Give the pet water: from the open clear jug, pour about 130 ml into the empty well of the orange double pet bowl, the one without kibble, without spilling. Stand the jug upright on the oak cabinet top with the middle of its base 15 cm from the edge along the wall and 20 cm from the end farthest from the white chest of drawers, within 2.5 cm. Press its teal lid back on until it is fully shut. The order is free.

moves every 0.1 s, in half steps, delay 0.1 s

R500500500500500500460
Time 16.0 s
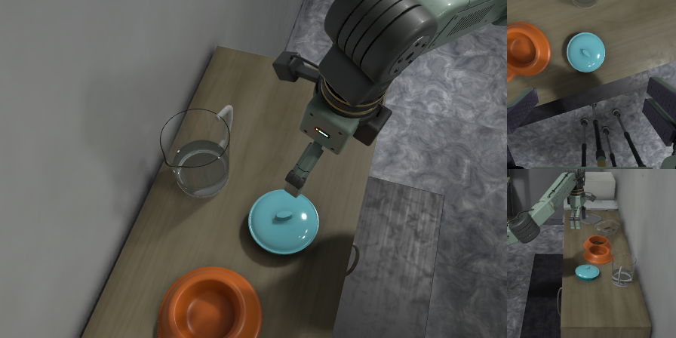C560 R517637333491599512559495580120e590613374

R500502504501500502460
R497508510502500506460
R494518524505500513460
R492526538507502519460
R488534550509502527460
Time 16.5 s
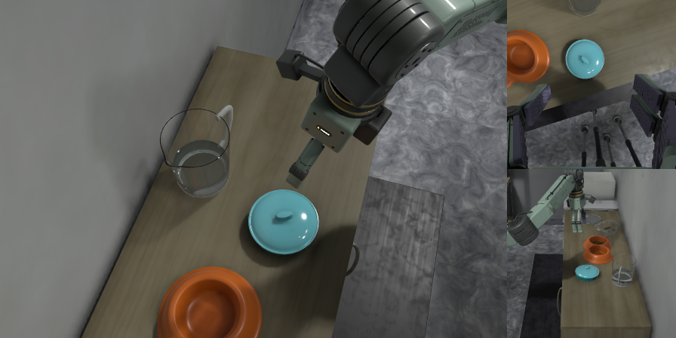C560 R516641337483597516560497580087e594615378

R485544558510502530460e551524553
R481548566513502533460
R481548566513502533460
R479550567513502533465
R477552567513502533500
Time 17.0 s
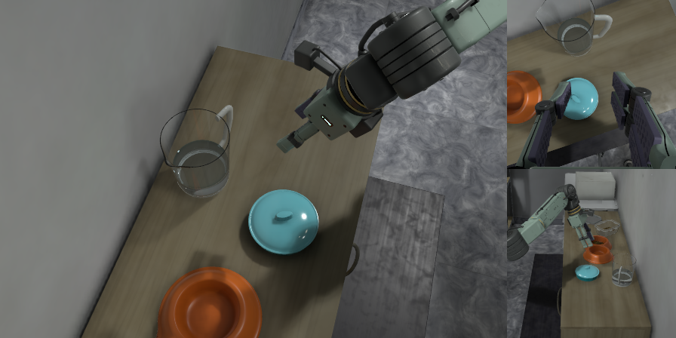C560 R511653354455585527561507579042e607624392

R475554566511502532500e550542538
R470556566511502532500
R471554561510502526500
R472550552508502520500
R476536536506502515500
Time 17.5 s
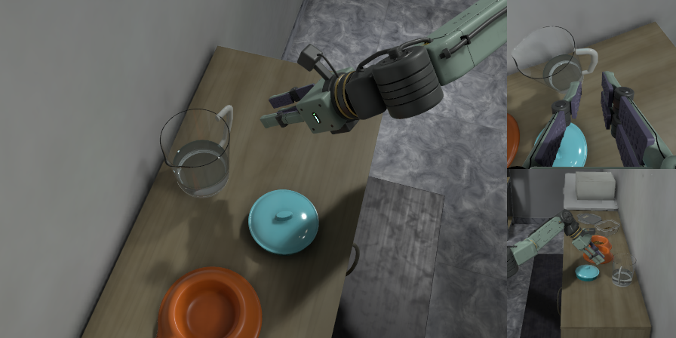C560 R504667371436568535560515579025e617636400

R483524522
R490512508
hold
R500500500501500502500
hold
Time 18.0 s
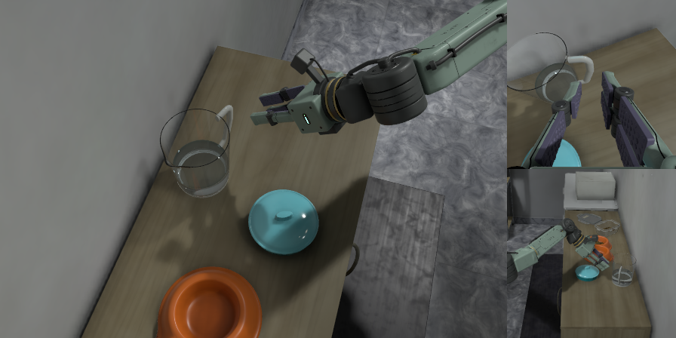C560 R501671373434565537559515579025e617639400

R501500502500500500500
hold
hold
R494504502
R483514507
R467528513500498500500
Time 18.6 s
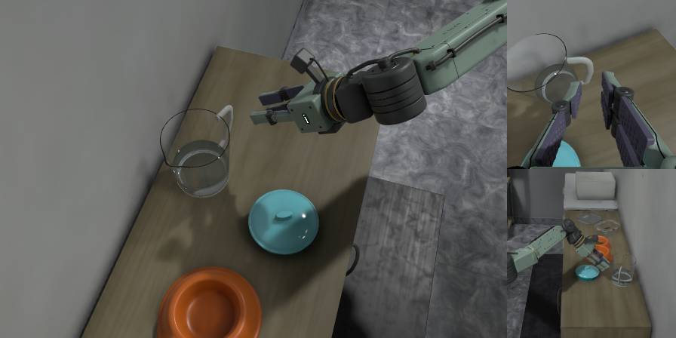C560 R500672374434565537559515579025e616640400

R453542523
R450546525500498500500
R453544523
R463536519
R470530516
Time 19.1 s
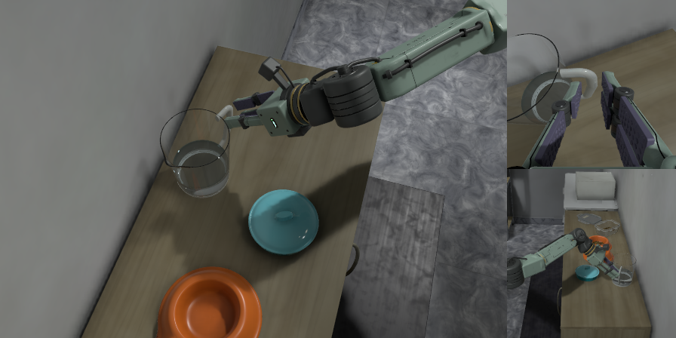C560 R488683380434565536558515580025e609647399

R478520511
R486514508
hold
R498502501
hold
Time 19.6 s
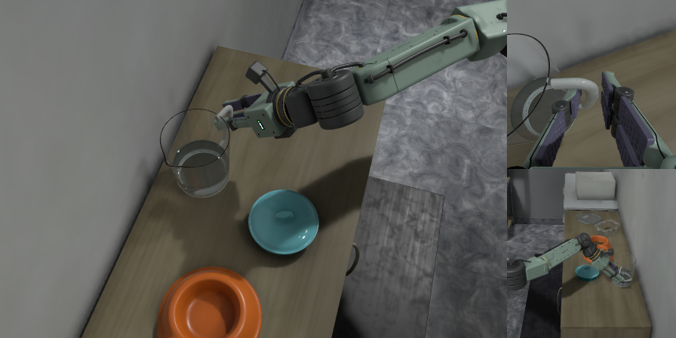C560 R484686382433565536558515580025e607649398

R500500500
R500500500500500500475
hold
hold
hold
hold
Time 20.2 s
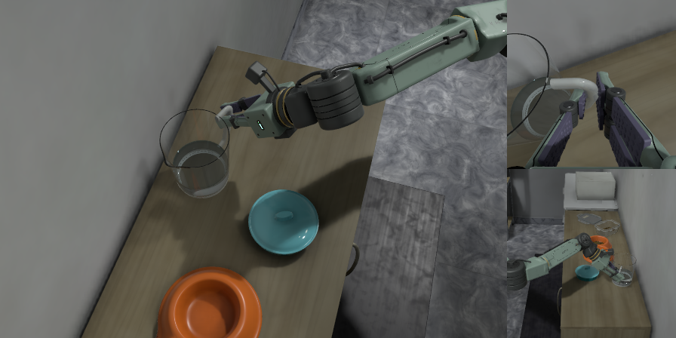C560 R484686382433565536558515580012e607649398

hold
hold
hold
hold
hold
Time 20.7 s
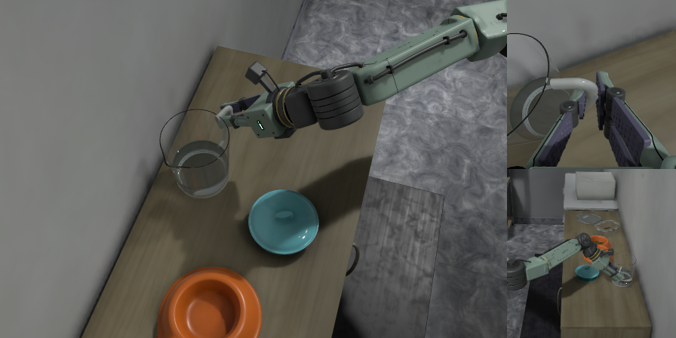C560 R484686382433565536558515580011e607649398

hold
hold
hold
R500494500e502488499
R499486498500498500500e502486499
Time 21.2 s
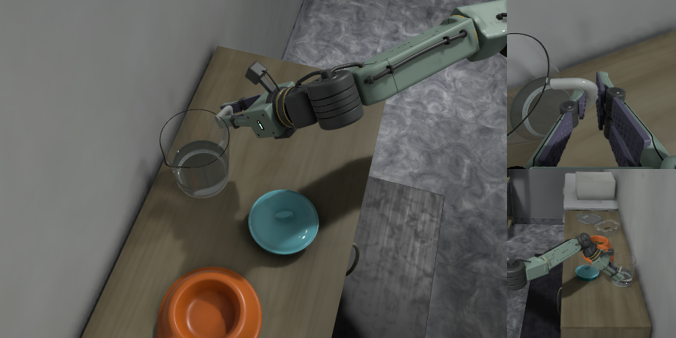C560 R484686382433565536558515580011e607648398

R496472489502494499500
R493456477506488498500
R488446466507482497500
R485446458511476496500
R483454453513472495500
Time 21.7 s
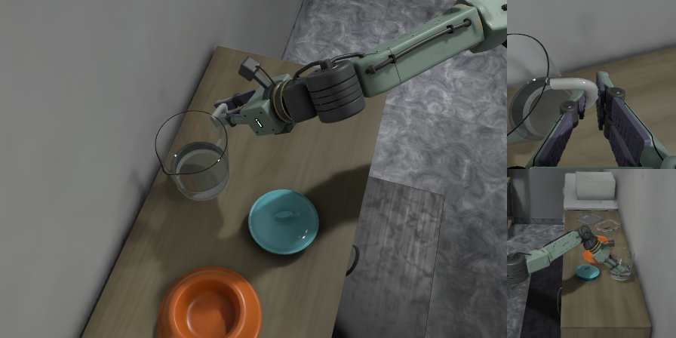C560 R482676375432566532547506588011e605641396

R481464452515470494500
R480470450515470494500
R481474447516470496500
R482478449516470498500
R482482449516470498500
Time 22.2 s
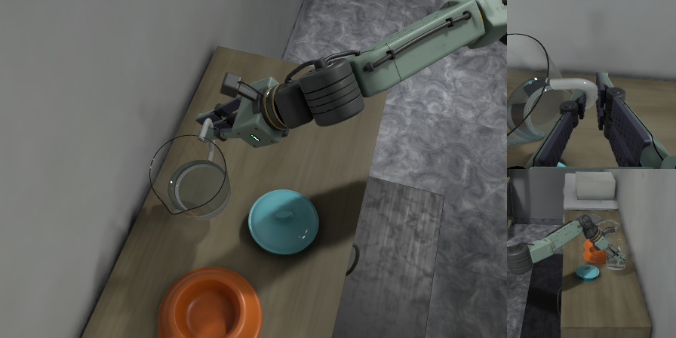C560 R477668362429566523521489597011e600635392

R482486449516470498500e483482483
R482486449515470500500
R482488449515470500500
R483490453515472500500
R484494455515474500500
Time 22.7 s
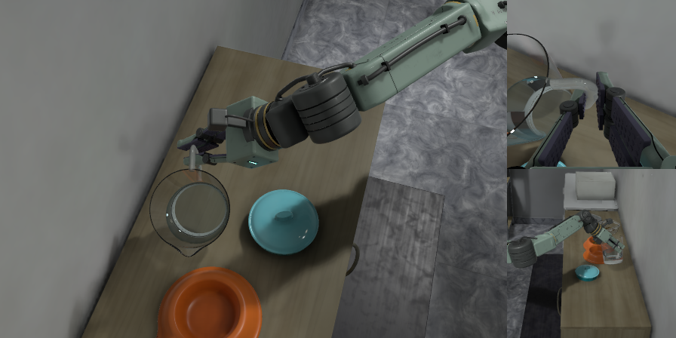C560 R472666349425564514494473596011e595632387

R486496460513478501500
R491500471510482503500
R495502483505488502500
R497502493
hold
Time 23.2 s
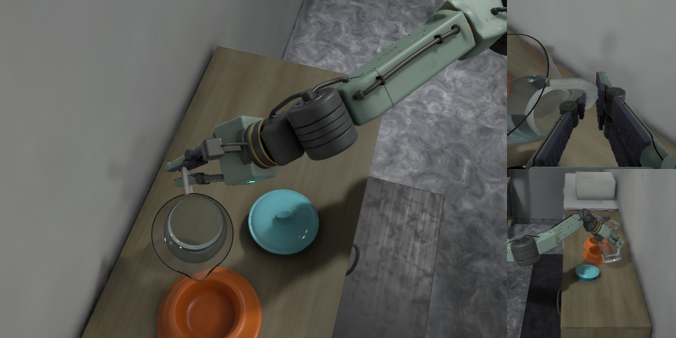C560 R469666342422562509482464591011e592632386

R502498499
hold
hold
hold
R501496497506500500500
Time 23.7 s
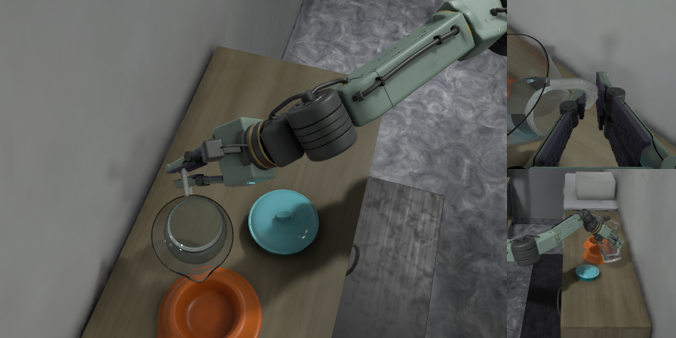C560 R469666342422562509482464592011e592632386

R501494493516500502500
R501492487523500504500
R504494483526500505500
R504496483528500506500
R505498481530500505500
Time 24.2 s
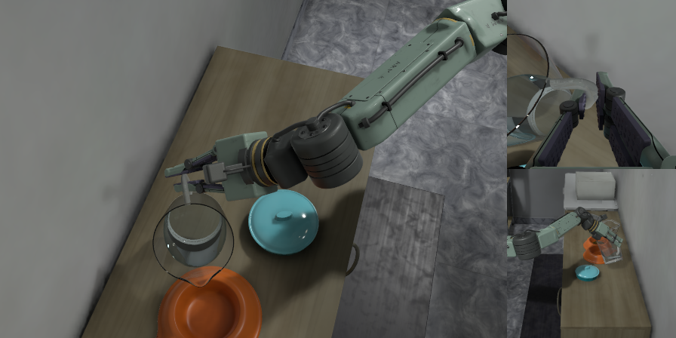C560 R470665339420556522484445582011e589627381

R504500479527500504500
R504502479523500504500
R503500481520500503500e478506483
R502498484516500502500e480514489
R504498488512500504500e485508491
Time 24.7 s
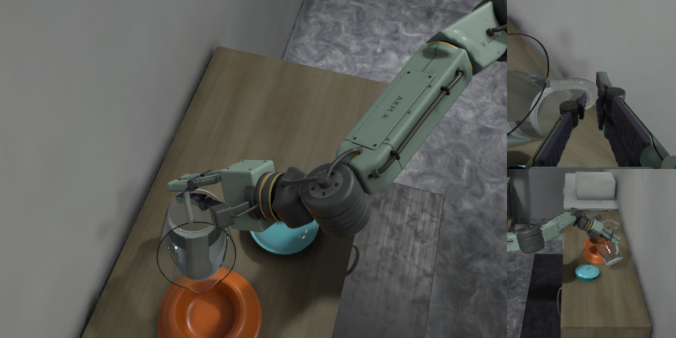C560 R470666334419548534486428567011e584626376

R504496488510500503500e491496489
R503496490510500503500e490494487
R501496493509500501500e491496489
R502496495507500501500
R502496495
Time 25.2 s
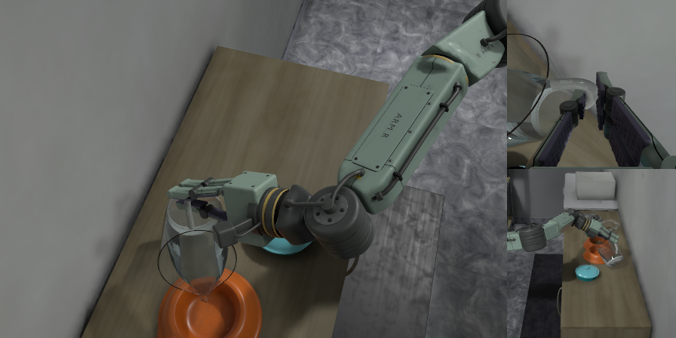C560 R471665332418543538487421561011e582625374

R501496497503500501500
R501496497
hold
R501498497502500499500
hold
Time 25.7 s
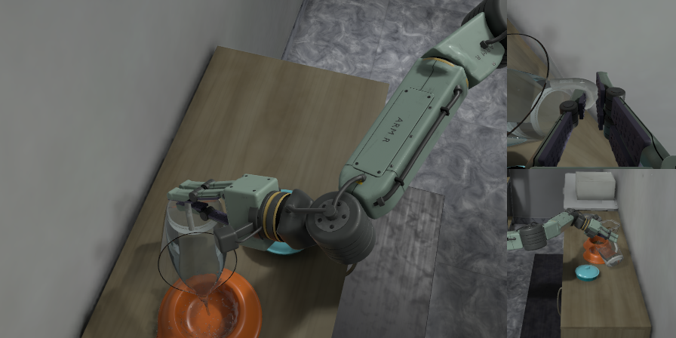C560 R471665331418542539487420559011e582625373

R501496497503500501500
hold
hold
hold
R501498497503500501500
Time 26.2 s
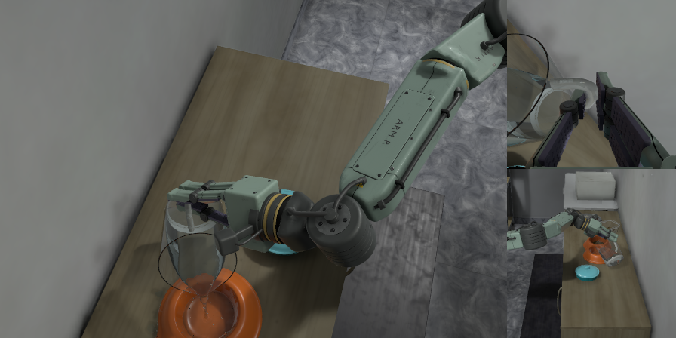C560 R471665331418541539488420558011e581624372

hold
hold
R501498497
R501498497502500499500
hold
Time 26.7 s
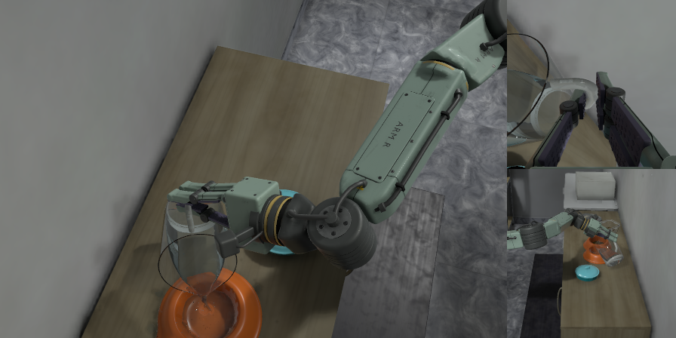C560 R471665330418540540488418557011e581624372

R501498497503500501500
hold
R501496497
hold
R499496498503500501500
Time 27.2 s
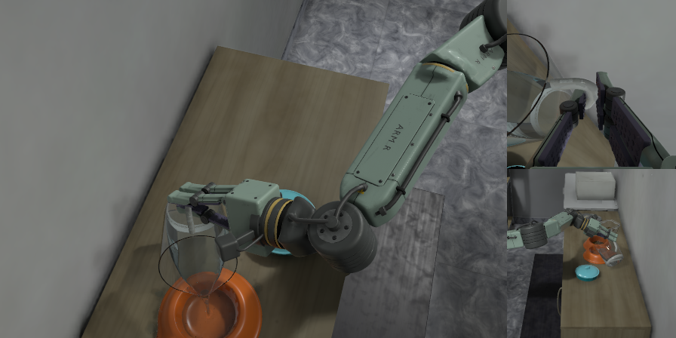C560 R471664330418539541488418556011e581624371

hold
R501498497
hold
R501496497502500499500
R501498497503500501500
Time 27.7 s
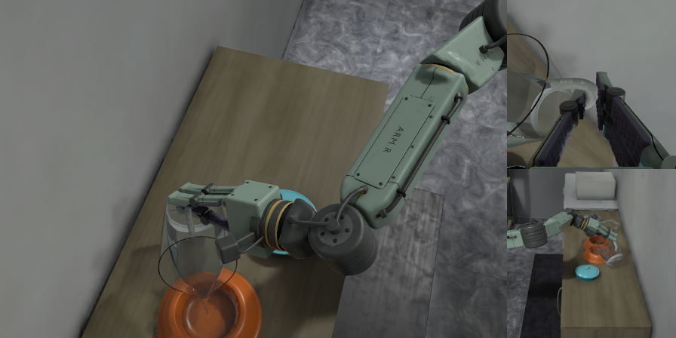C560 R471664329418539541488417554011e580624371

R501498497503500501500
hold
R501496497
R501496497503500501500
hold
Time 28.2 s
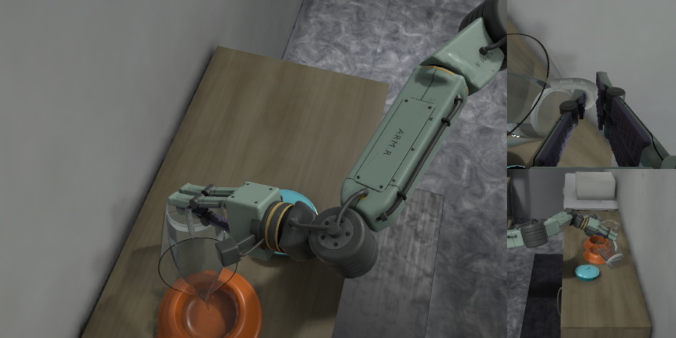C560 R471664329417537542489416553011e580623370

R501498497
R501498497502500499500e497514503
R501498497e496520506
R501500497e493524505
R501498497503500501500
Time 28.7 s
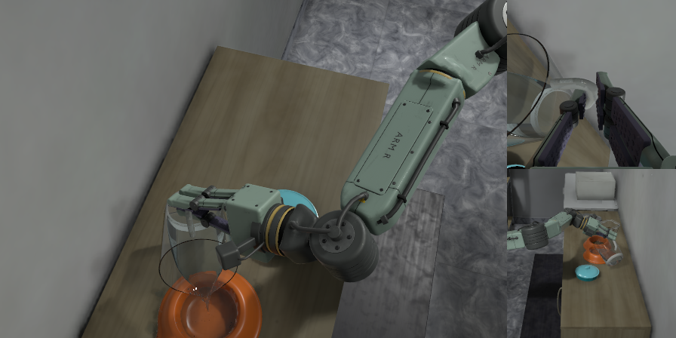C560 R471664328418537543488415551011e579627371

hold
R501498497503500501500
hold
R500500504496500500500
R498502512488500498500
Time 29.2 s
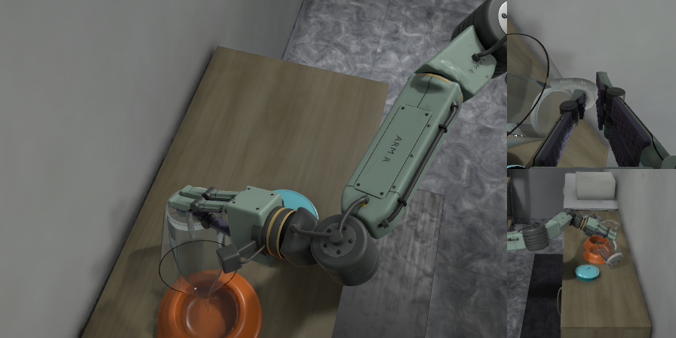C560 R471664328417536543489415551011e579627371

R497506520481500497500
R496510527475500497500
R496508532468500496500
R494502535465500494500
R495496530465500494500e529504529
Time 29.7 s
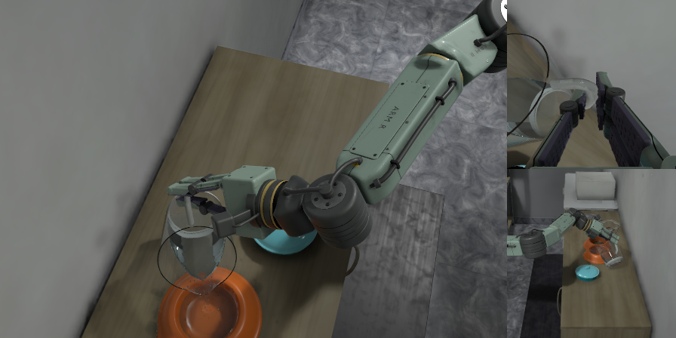C560 R470666335419549532485431571011e584632379

R496496527464500495500e528502526
R497494520471500497500
R498498516479500496500
hold
hold
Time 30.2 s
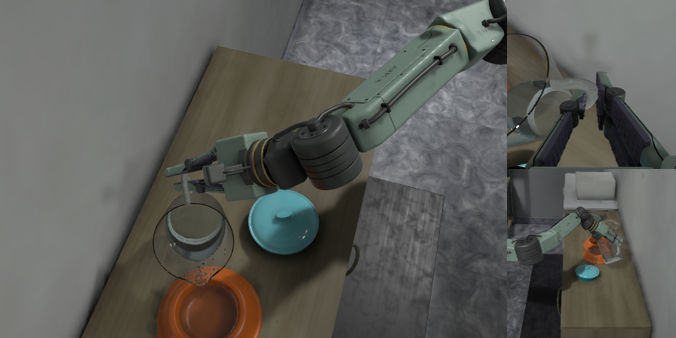C560 R469665340421559519483449584011e589634384

R501498497498500501500
hold
hold
hold
hold
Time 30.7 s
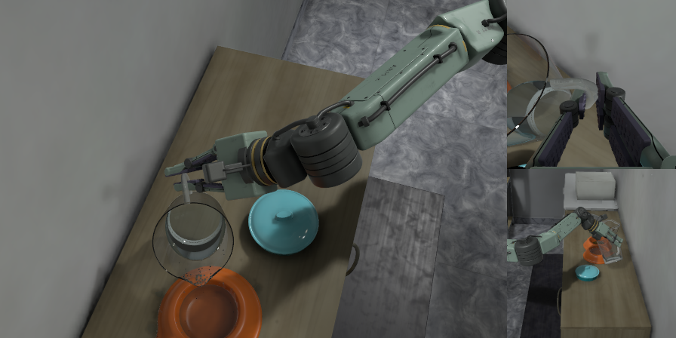C560 R469665340421559519483450585011e589634384

hold
hold
hold
hold
hold
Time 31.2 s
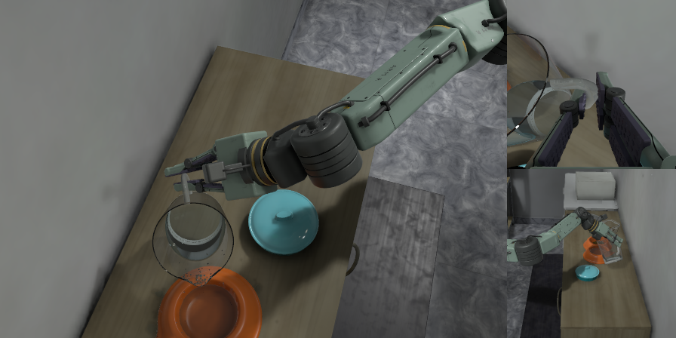C560 R469665340421559519483450585011e589634384

hold
hold
hold
hold
hold
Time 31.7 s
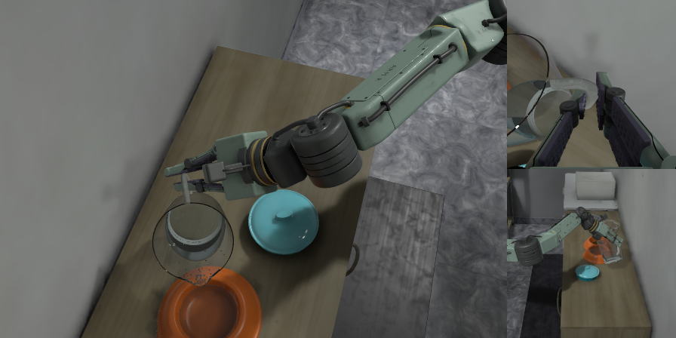C560 R469665340421559519483450585011e589634384

hold
hold
hold
hold
hold
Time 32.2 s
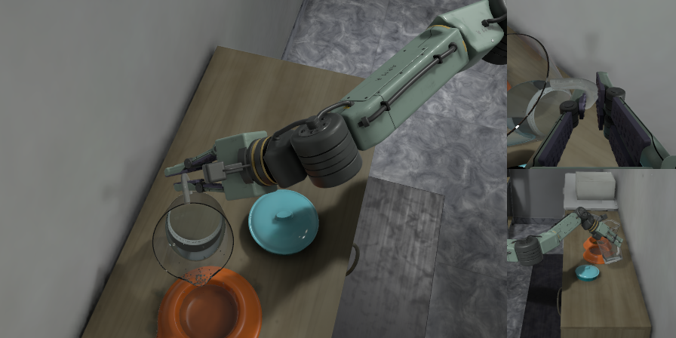C560 R469665340421559519483450585011e589634384

hold
hold
hold
hold
hold
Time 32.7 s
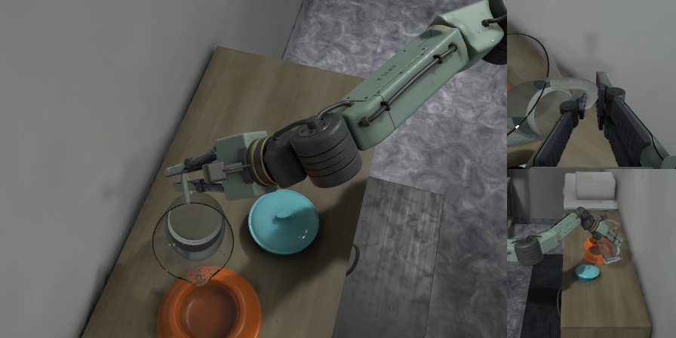C560 R469665340421559519483450585011e589634384

R506496510496504500500
R514494524493508499500
R526492550487512499500
R537494569480518499500
R544500583476522499500
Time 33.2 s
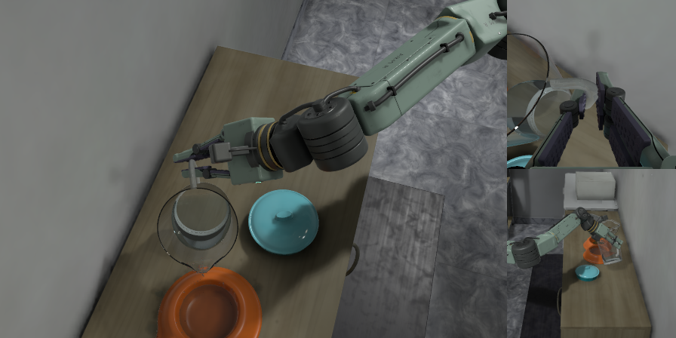C560 R474664349423561520490458590011e595635389

R547506589474524500500
R547510589474524500500
R547512591472526500500
R545516585473524502500e560524532
R545518585475524503500
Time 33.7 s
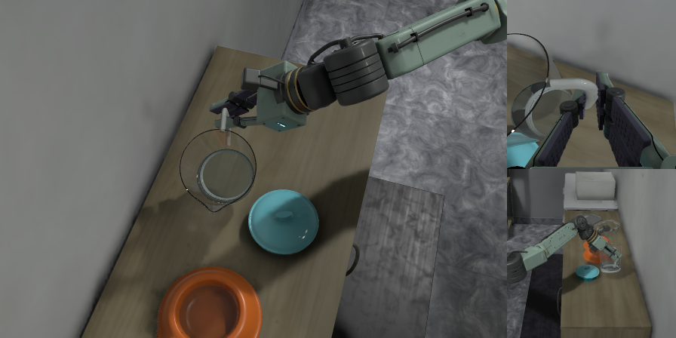C560 R487667373428566521511481598011e611642399

R546520587476524505500
R545524585476524505500
R546528587474524506500
R543530580477522507500
R538534573480520508500
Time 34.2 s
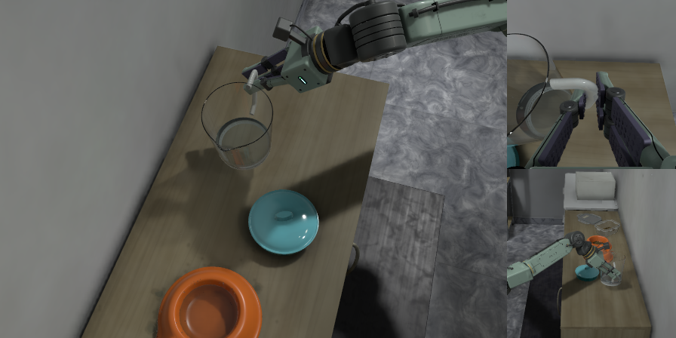C560 R499674396429567522533503594011e628653405

R534538564483518507500e546538507
R526538550487514505500e541532505
R519534536489510504500
R510530520493506503500
R506520510
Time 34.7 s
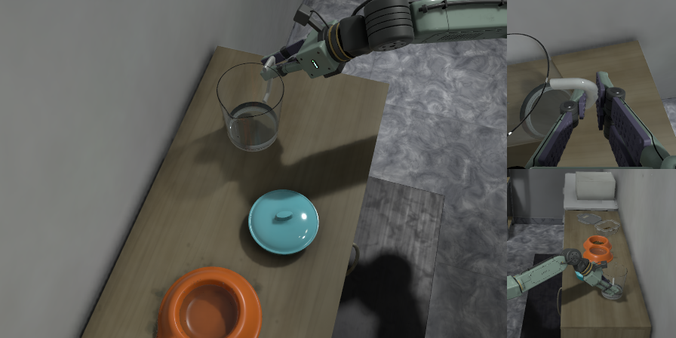C560 R505684408429566523543515589011e636661406

R503514503498502501500
R503508501
hold
R500500500498500501500
hold
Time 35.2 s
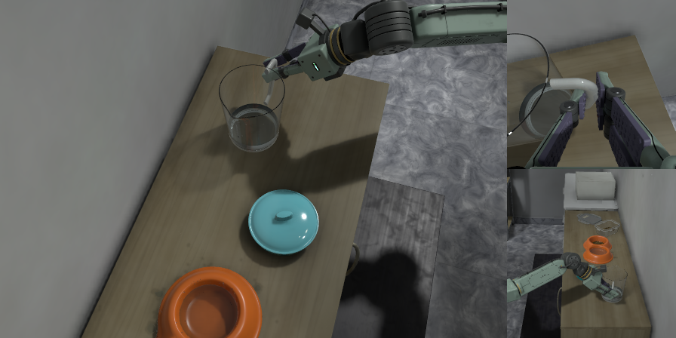C560 R505686408428566523544516589011e637663406

hold
R500500500500500500514
hold
hold
hold
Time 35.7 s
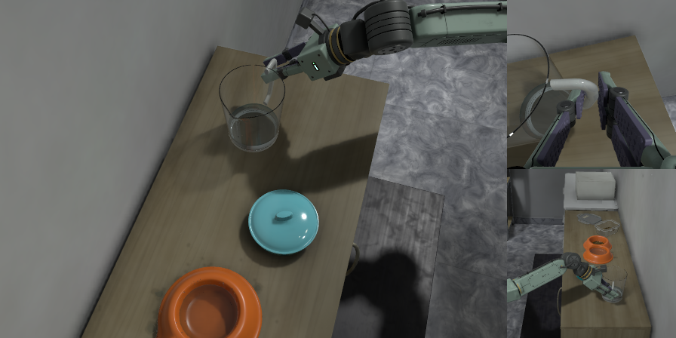C560 R505686408428566523543516589024e637663406

hold
hold
hold
hold
R502500499
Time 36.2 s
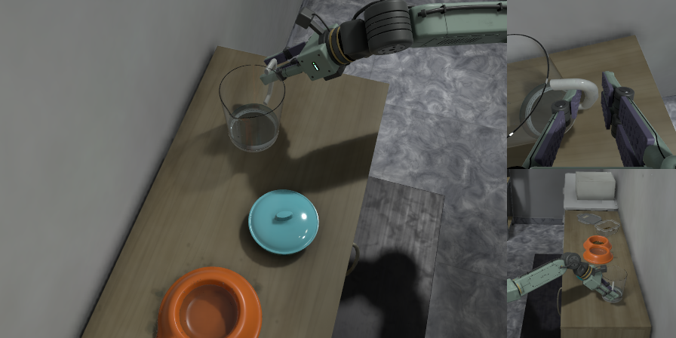C560 R505686408428566523544516589025e637663406

R507494497
R517486495
R533470491500498500500
R547458488499496498500
R556450479499492492500
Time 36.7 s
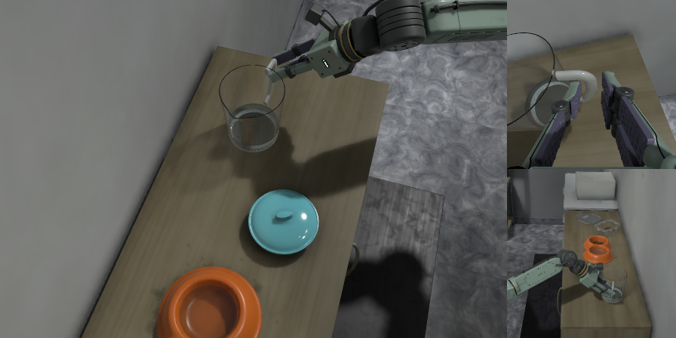C560 R512680406428566522542516589025e643661406

R556452469497488486500
R546458453496482480500
R529470439495478476500e493448499
R512482428496476474500
R501490426497474471500
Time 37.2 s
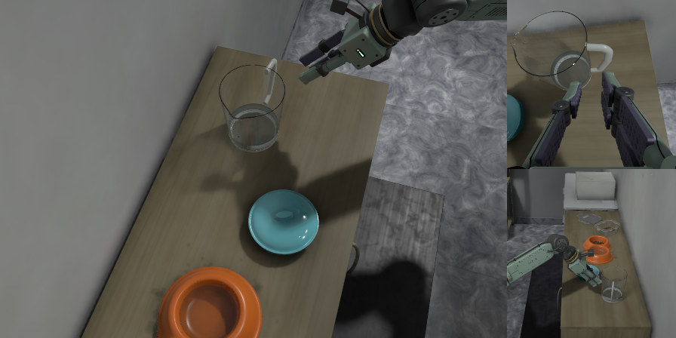C560 R522671393439578510530512595025e644649406

R493496423497472471500
R486500424498474473500
R484504422500476474500
R482508423502476473500e421466480
R480510424502474473500e419464475
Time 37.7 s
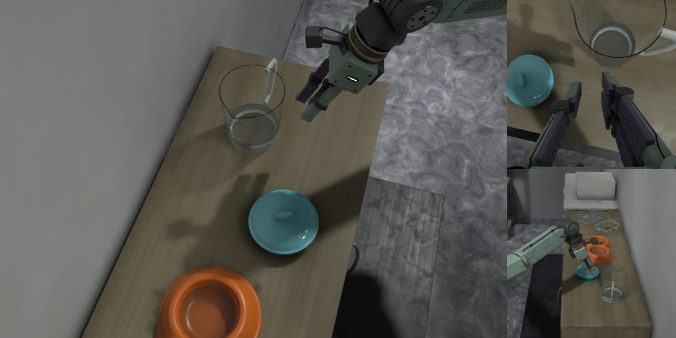C560 R519672373460591497510508599025e626640403

R478512423504474473500e412470469
R477516421506474472500
R477518421507474474500
R472520421507476475500
R472526421507476475500
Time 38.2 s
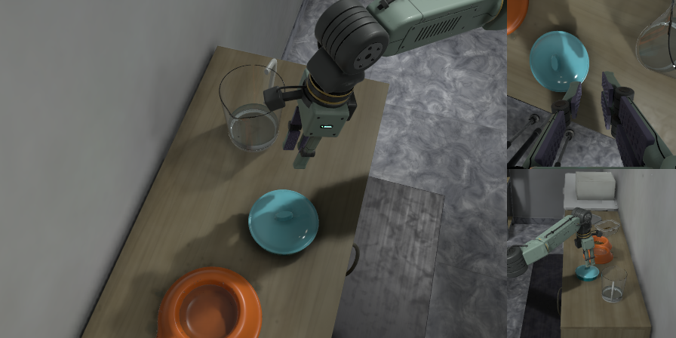C560 R512676352485599495487503599025e601635393

R473530429508478477500e417492443
R478534440508480482500
R485528463506488489500
R492520480504492494500
R496510491
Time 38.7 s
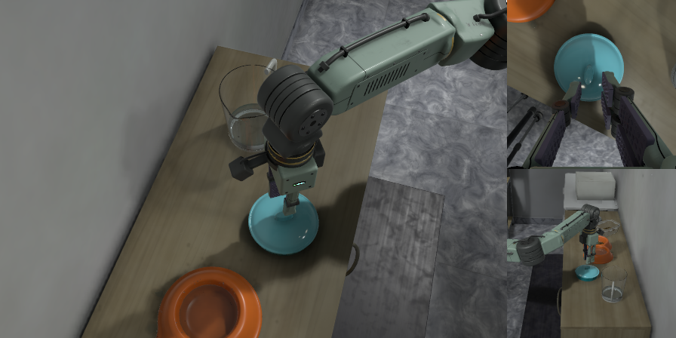C560 R507683339500600500473500596025e586635382

hold
hold
hold
hold
R500506500499504498506
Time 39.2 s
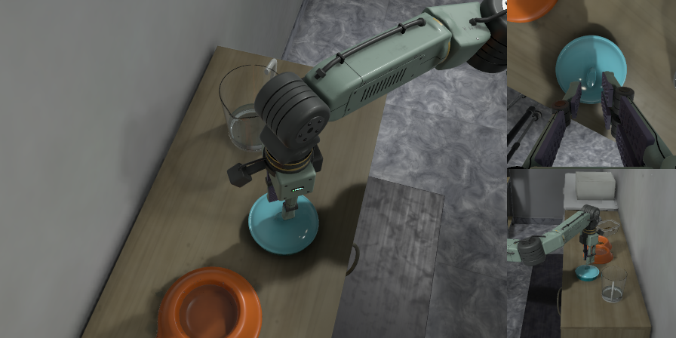C560 R507684338500600500472500596025e586636381

R501512502499508498500
R500524500500512500500
R500534500500514500500
R500538500500514500500e502514506
R501536502500512500500e505512507
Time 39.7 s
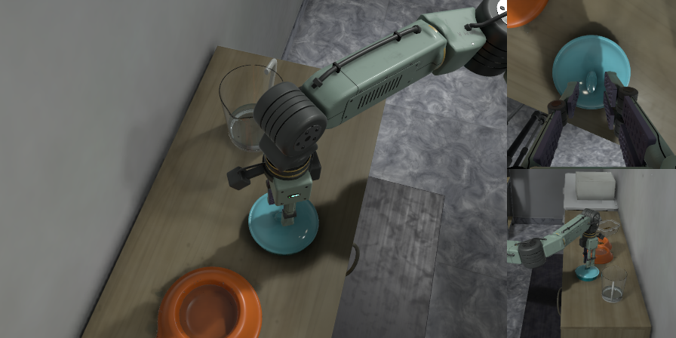C560 R507690338501600500482500598031e585639382

R501526502500508500500e504508505
R500514500
hold
hold
hold
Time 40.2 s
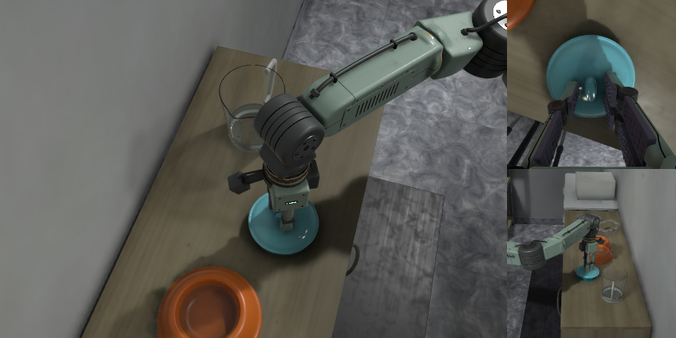C560 R507694338501600500486500599031e586640383

R500500500500500500469
hold
hold
hold
hold
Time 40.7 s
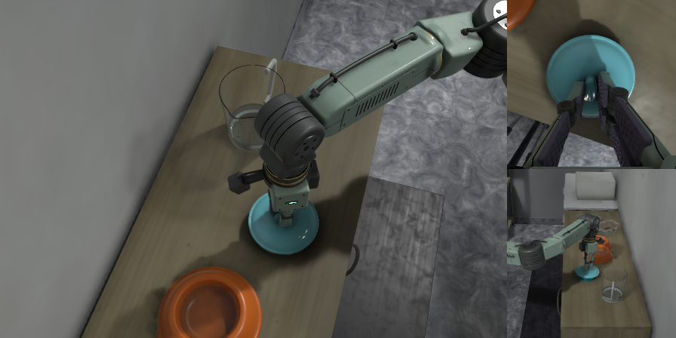C560 R507694338501600500486500599014e586640383

hold
hold
hold
hold
hold
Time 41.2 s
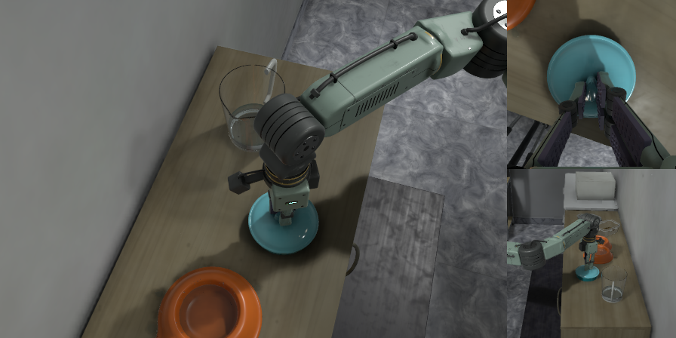C560 R507694338501600500486500599013e586640383

hold
hold
R500492500
R500480500
R500456504500502500500
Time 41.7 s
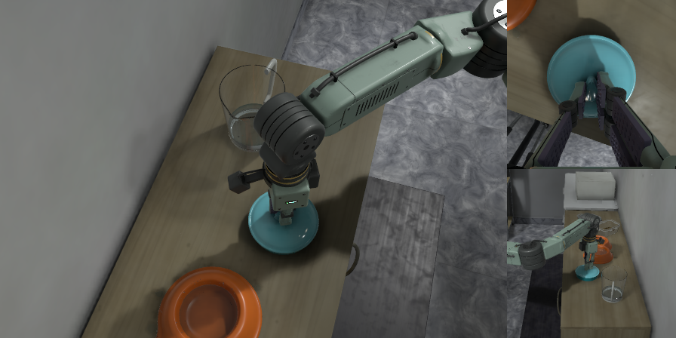C560 R507692338501600500486500599013e586639382

R497430510
R495410519500504500500e504454490
R492402529500506500500e506448487
R491404542500510500500e506454487
R487410555500514500500e502458484
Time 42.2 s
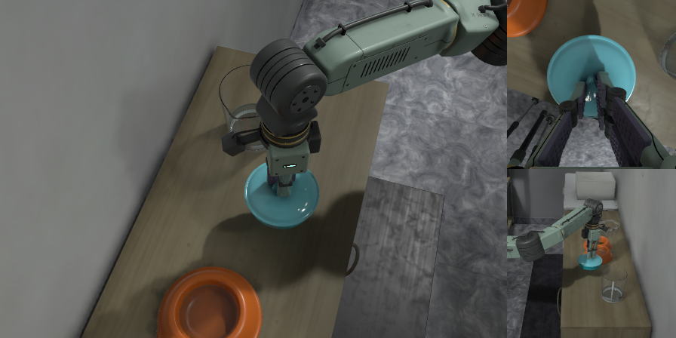C560 R506669345500600499491501600013e587629380

R482420568500516500500e501464482
R479432577500518500500e497472482
R478446589503520501500e493480481
R477460598503522501500e487484479
R476476600503522501500e482492477
